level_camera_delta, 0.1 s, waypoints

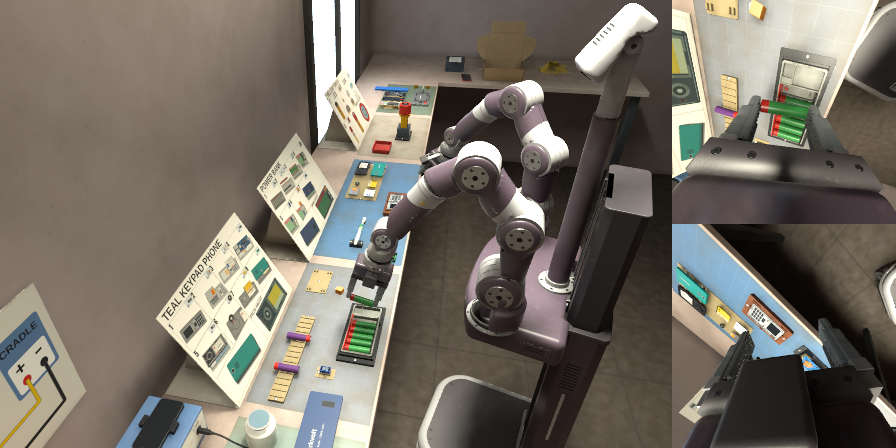R 320 850 1512, -23 91 33, 54 40 -74, 94. L 52 888 964, -24 97 9, 94 25 -22, 64. Base. Camera 1795, -1 56 83, 100 2 0

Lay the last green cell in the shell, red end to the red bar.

R499500500500500500500 L506546505490500472490 B499501500
